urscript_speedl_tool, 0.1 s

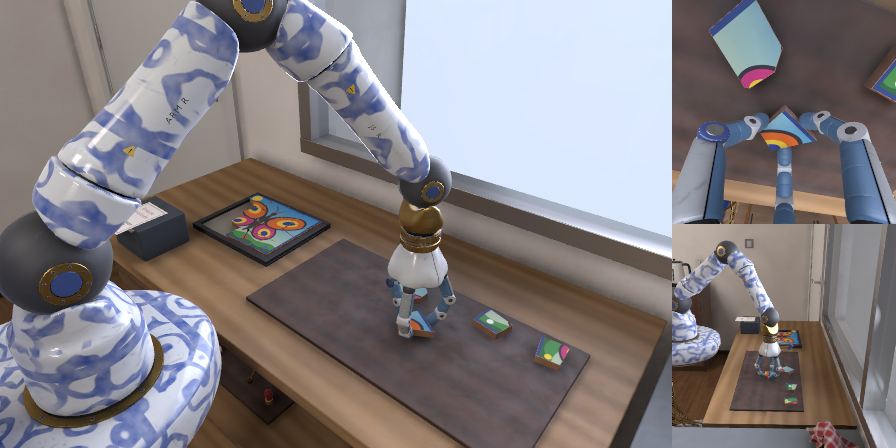R 120 547 615, 0 100 -1, 55 -1 -83, 41, tips 0 -28 147, 25 14 146, -25 15 146. Base. Camera 576, -1 51 86, 100 2 0

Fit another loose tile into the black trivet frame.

speedl(in_tool([-0.004, -0.024, -0.093, 0.00, 0.00, -0.09]), a=5)
rq_move(208)
set_thumb([0.000, 0.000, 0.000])
set_index([0.000, 0.000, 0.000])
set_middle([0.000, 0.000, 0.000])
set_base([0.000, 0.000, 0.00])
